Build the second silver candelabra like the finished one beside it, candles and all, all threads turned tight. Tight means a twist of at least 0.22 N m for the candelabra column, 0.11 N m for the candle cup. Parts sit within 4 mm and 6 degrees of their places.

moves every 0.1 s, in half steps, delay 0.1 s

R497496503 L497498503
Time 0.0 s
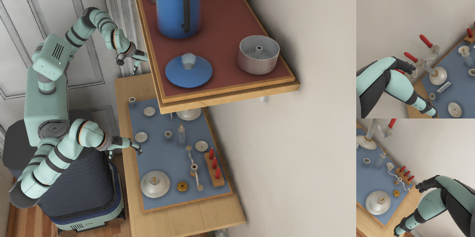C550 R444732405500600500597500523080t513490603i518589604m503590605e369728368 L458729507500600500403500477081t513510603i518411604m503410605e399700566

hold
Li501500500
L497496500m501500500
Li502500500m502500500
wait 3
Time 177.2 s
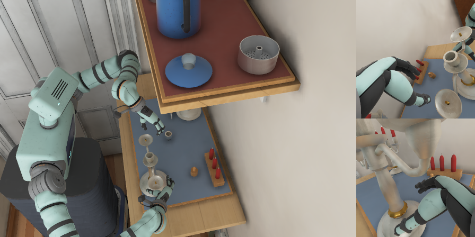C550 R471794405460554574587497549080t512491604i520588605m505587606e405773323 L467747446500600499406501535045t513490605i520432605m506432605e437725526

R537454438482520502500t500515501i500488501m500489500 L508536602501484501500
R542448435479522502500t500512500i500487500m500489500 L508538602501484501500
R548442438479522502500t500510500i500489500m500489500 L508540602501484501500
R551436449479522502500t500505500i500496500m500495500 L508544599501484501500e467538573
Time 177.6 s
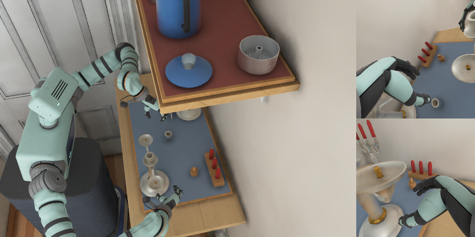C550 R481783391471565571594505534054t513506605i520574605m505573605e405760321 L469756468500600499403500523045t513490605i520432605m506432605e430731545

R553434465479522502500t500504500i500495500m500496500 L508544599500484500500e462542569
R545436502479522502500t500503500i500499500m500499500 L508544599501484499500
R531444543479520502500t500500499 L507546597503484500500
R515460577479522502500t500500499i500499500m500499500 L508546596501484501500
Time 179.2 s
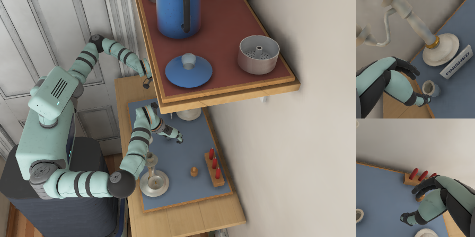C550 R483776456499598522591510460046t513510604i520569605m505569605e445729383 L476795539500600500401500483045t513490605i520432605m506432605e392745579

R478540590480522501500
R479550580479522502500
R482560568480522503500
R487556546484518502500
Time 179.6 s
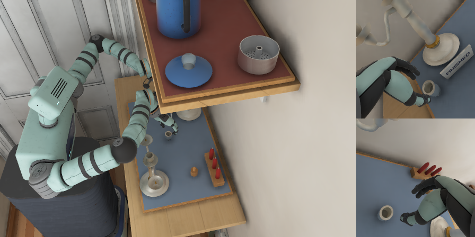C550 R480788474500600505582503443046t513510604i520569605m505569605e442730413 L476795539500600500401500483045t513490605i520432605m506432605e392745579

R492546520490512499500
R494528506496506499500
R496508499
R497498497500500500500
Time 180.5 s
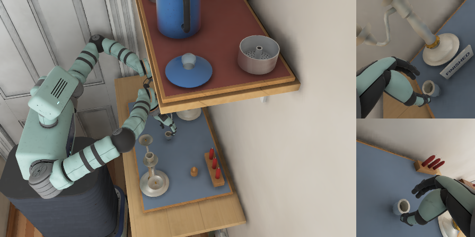C550 R479795477500600500579500438046t513510604i520569605m505569605e440734421 L476795539500600500401500483045t513490605i520432605m506432605e392745579

hold
hold
hold
R498512496 L497512497
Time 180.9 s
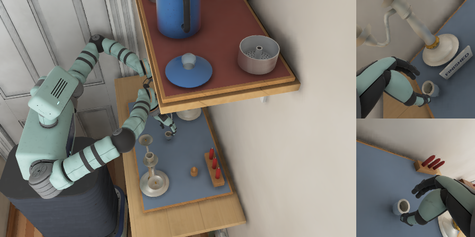C550 R479795477500600500579500438046t513510604i520569605m505569605e440734421 L476794538500600500401500483045t513490605i520432605m506432605e392745579

R500526497 L497526494
R499530499 L498528496
R497526497 L499526499
R497520497 L497520497
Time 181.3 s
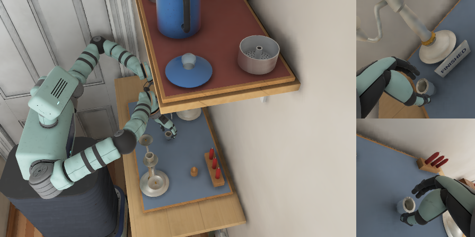C550 R479801477500600500579500438046t513510604i520569605m505569605e441738421 L476801538500600500401500483045t513490605i520432605m506432605e393748579

R497514497 L497514497
R497506497 L497506497
hold
hold
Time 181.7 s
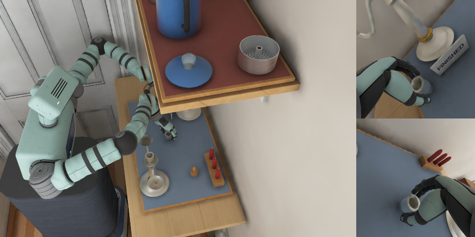C550 R479804477500600500579500438046t513510604i520569605m505569605e441739421 L476803538500600500401500483045t513489605i520432605m506432605e393749579

Rt500503500i500497500m500497500 Lt500496500i500503500m500503500
Rt500509500i500492500m500491500 Lt500490500i500509500m500509500
Rt500512500i500488500m500488500 Lt500487500i500512500m500512500
Rt500511500i500488500m500488500 Lt500491500
Rt500502500i500498500m500498500 Lt500495499i499502500m500502499
Rt500505499i500499499m500498499 Lt501492497i499502499m500502498
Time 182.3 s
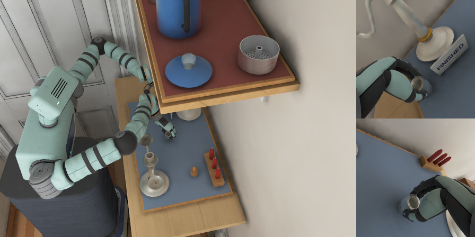C550 R479803477500600500579500438026t513519605i520558606m505558606e441739421 L476803538500600500401500483026t513480605i521442606m506442606e393749579

Rt501510498i499498499m500497498 Lt501489497i499503499m500503498
Rt501510498i499496499m500495498 Li499504499m500504499
Rt501511498i499494499m500493498 Li499506499m500506499
hold
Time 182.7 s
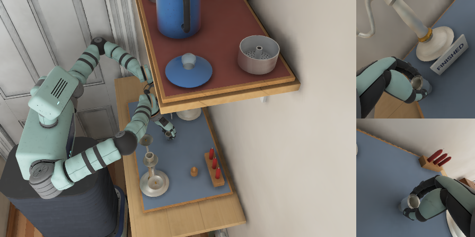C550 R479804477500600500579500438025t513521604i520559605m505558605e441739421 L476804538500600500401500483025t513478604i520441605m506441605e393749579

Ri500494499
hold
Rt500511497
hold
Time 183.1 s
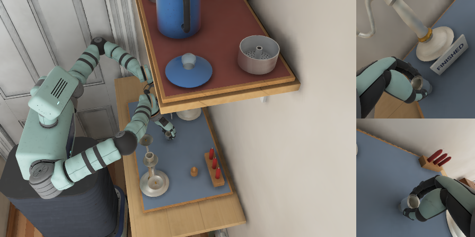C550 R479804477500600500579500438024t513520605i520557605m505557605e441739421 L476803538500600500401500483025t513479604i520442605m506441605e393749579

hold
hold
R497492497
R497474497500494500500
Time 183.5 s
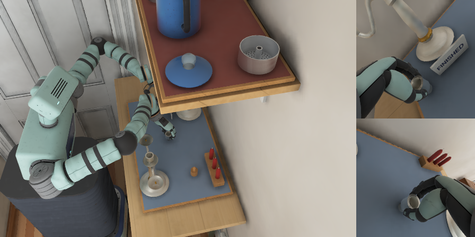C550 R479803477500600500579500438024t512520604i520557605m505557605e441739421 L476803538500600500401500483025t513479604i520442605m506441605e393749579

R497452497500486500500
R498434493500476500500e508476466
R497422489500468500500
R497418483500466500500
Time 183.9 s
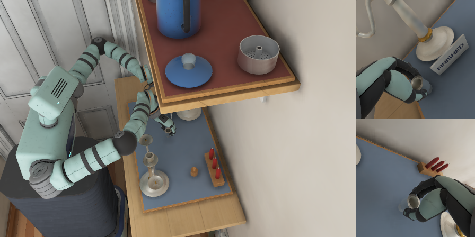C550 R479792476500600500587500450024t512520604i520557605m505557605e442733414 L475804538500600500401500483025t513479604i520442605m506441605e393749579

R497416477500464500500
R494418469501464501500 Lt499491498i500505499
R493424463501464501500
R493426458500464500500t502511498
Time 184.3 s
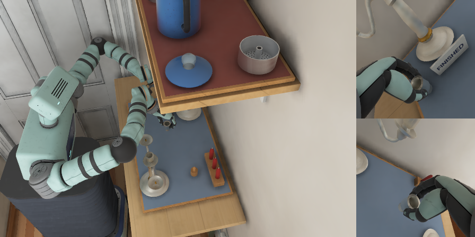C550 R478775471500600501597500476024t512520604i520557605m505557605e443725400 L476803538500600500401500483025t512479604i520442605m506441605e393749579

R493430452500464500500
R491434445499464501500e501502426
R491438442499464501500
R491442439500464500500 L499496499
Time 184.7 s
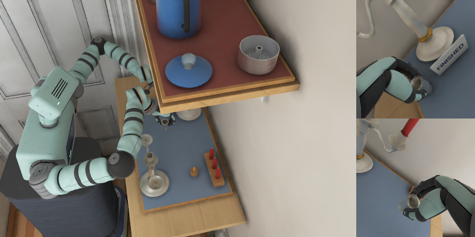C550 R477760460500600500600500504024t513520605i520558605m505557605e443724382 L475804538500600500401500483025t512479604i521442605m506441605e393750579

R490444435500466500500
R490450430499466501500
R490454427499464501500
R490458427499464501500 Lt502491498
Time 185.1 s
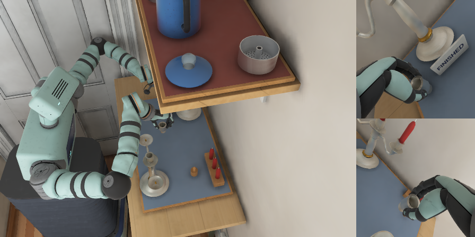C550 R475749446500600500595500531024t513520605i520558605m505557605e439726365 L476804538500600500401500483025t512479604i521442605m506441605e393749579

R491462425499464501500
R490466424501464501500
R488470423501464501500e476532441
R488472420499464501500
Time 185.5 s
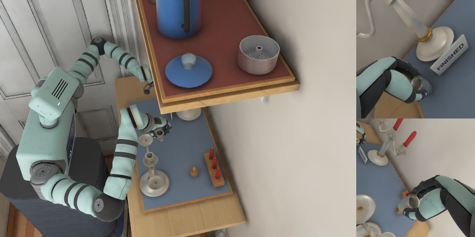C550 R473741429500600501583499556024t513520605i520558605m505557605e434731350 L476804538500600500401500483025t513479604i521442605m506441605e393749579

R489478418499464501500
R489486418499464501500
R489490418499464501500
R489500418499464501500
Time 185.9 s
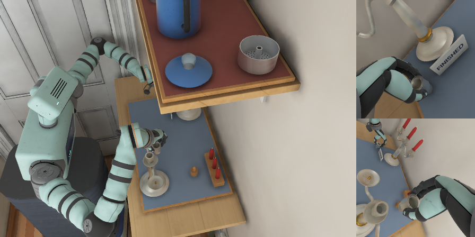C550 R471737411501600500564500577024t513520605i520558605m505557605e426735339 L476803538500600500401500483025t513479604i521442605m506442605e393749579

R489514421499464501500
R491536434500464503500
R493552449500466503500
R496556469499474501500e495546487
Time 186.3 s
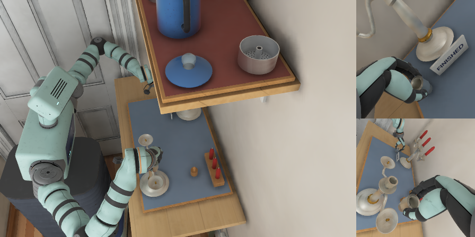C550 R469742395500600501540499592024t513520605i520558605m505557605e420743331 L476803538500600500401500483025t513479604i521442605m506442605e393749579

R497546489499482501500e500536494
R499526499e501518499
Re506508503
hold
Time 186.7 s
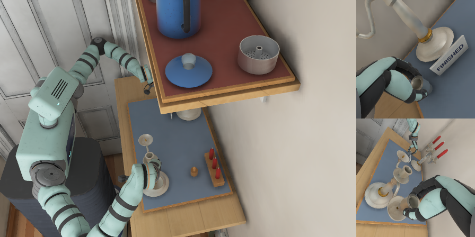C550 R469751393500600500529500596024t513520605i520558605m505557605e419748330 L476804538500600500401500483025t513479604i521442605m506442605e393750579

R497496500
hold
hold
Rt500511497m500495498
R497498500
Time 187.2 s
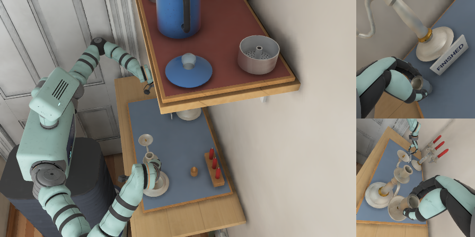C550 R469751393500600500530500595024t513520605i520558605m505557605e419748331 L476803538500600500401500483025t513479604i521442605m506442605e393750579

hold
hold
R497500503
R499504504
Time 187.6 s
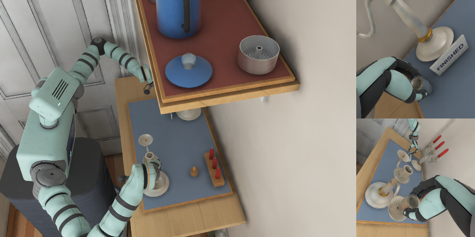C550 R469751393500600500530500595024t513520604i520558605m505557605e420748331 L476803538500600500401500483025t513479604i521442605m506442605e393750579

R500508503501500499500
R499510501
R497510500
R496510499
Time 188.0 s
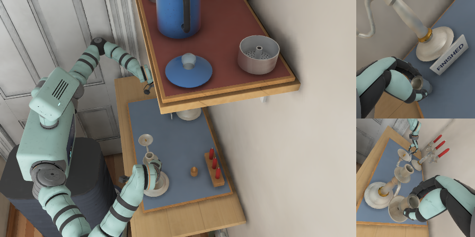C550 R470754394500600500530500596024t513520604i520558605m505557605e419750330 L476803538500600500401500483025t513479604i521442605m506442605e393750579

R496508499
R497506500
R497504500
R497500500
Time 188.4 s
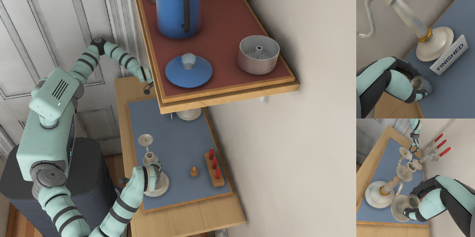C550 R470756393500600500530500595024t513520604i520557605m505557605e419751330 L476803538500600500401500483025t513479604i521442605m506442605e393750579

hold
hold
L499474499t499491498
L498450496500498500500
L494428483500496500500
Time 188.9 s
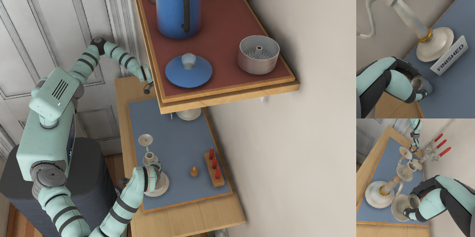C550 R470756393500600500530500595024t512520604i520557605m505557605e419751330 L476800538500600500402500483025t512479604i521442605m506442605e393748579

L491414466500494500500
L489414448500492500500
L487422432500494500500
L482430423500494500500
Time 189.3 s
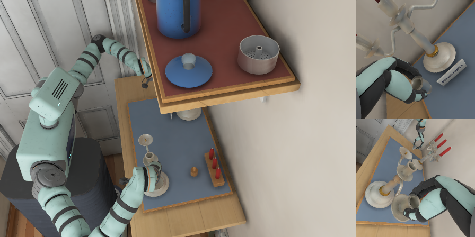C550 R469756393500600500530500595024t512520604i520557605m505557605e419751330 L474783529500600500403500478025t512479604i521442605m506441605e399744576

L482438417500494500500t502491498m499505498
L484444413500494500500
L481450410500494500500
L479454409500494500500
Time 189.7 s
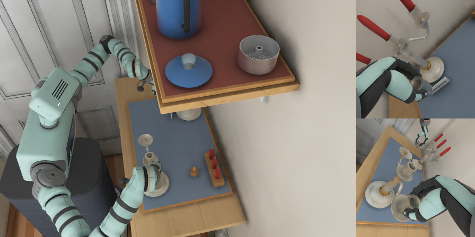C550 R470756393500600500530500595024t512520604i520557605m505557605e419751330 L471770510500600500404500473025t513479604i521442605m505442605e413738567

L481456407500492500500
L480458404500492500500
Rt502512498i499495499m500495499 L480460404500494500500
L479464406499494501500
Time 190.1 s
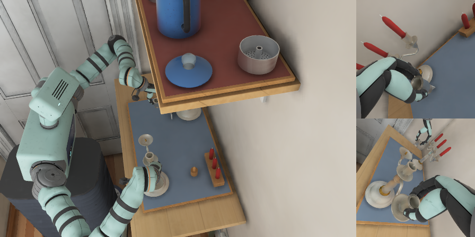C550 R470756393500600500530500595024t512520604i520557605m505557605e419751330 L467761489500600501405501468025t513479604i521442605m505442605e425726550

L479466406497494500500
L479466403499494499500
L479468403499494499500e520456400
L479470403500494500500e507454402
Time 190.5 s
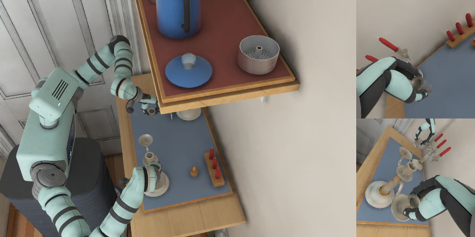C550 R469756393500600500530500595024t513521605i520557605m505558605e419751330 L463754467500600501407501463025t513479604i521442605m505442605e430713529

L479472406500494500500e495450401
L481478413499494499500t499491498
L482484425497496500500
L487498452497498500500e492486451
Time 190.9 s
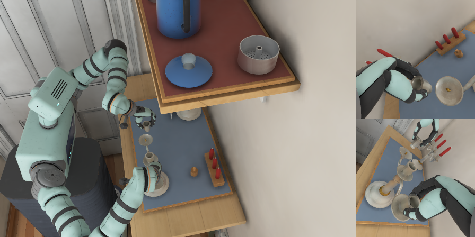C550 R469756393500600501530499595024t513521605i520558605m505558606e419750330 L459749446500600501409501459024t513479604i521442605m505442605e428704509

L495510479e495494476
L497508494499500499500
hold
L497496503
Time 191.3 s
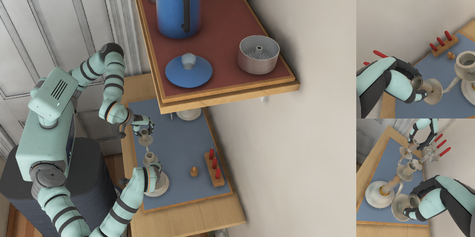C550 R469756393500600501530499595024t513521605i520558605m505558606e419751330 L458751441500600500409500458024t512479604i521442605m505442605e427702505

hold
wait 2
L499498504
L497498506
hold
